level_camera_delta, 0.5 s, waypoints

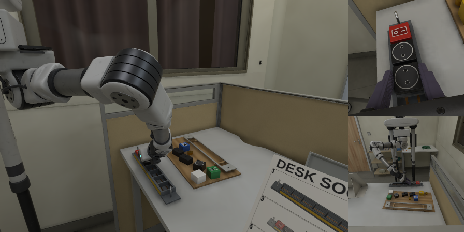R -124 434 761, -37 65 66, 88 2 47, 41. Base. Camera 480, 0 29 96, 100 1 0

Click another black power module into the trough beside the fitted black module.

R500504500500500500513 B500500500
